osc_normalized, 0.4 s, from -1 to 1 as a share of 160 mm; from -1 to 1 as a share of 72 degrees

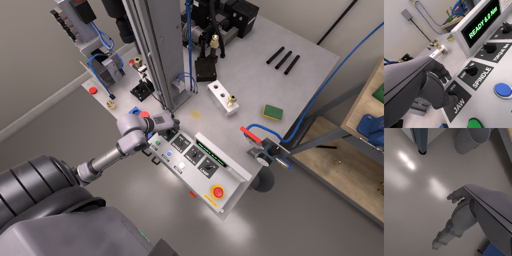R 7 -414 589, -67 -19 -71, 73 -5 -68, 96, tips 15 -12 123, 26 106 124, 5 106 125, -16 106 122, -40 102 103. L 343 284 932, 13 -5 -99, -92 38 -14, 42, tips 16 -18 124, 23 -75 125, 5 -75 125, -11 -40 66, -27 -37 60. Base. Head 40 68. Camera 203 36 1635, 29 24 -93, 64 -77 0

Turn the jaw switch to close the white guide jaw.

[0.000, 0.000, 0.000, 0.000, 0.000, 0.000, -1.00, 0.000, 0.000, 0.000, 0.000, 0.000, 0.000, 0.000, 0.000, 0.000, 0.000, 0.000, 0.000, 0.000, 0.000, 0.000, 0.009, 0.041, 0.221, 0.020, 0.008, -0.081, 0.21, -0.003, -0.007, -0.004, 0.000, 0.000, 0.000, 0.000, 0.000, 0.000, 0.000, 0.000, 0.000, 0.000, 0.000, 0.000, 0.000, 0.000, 0.000, 0.000, 0.000]
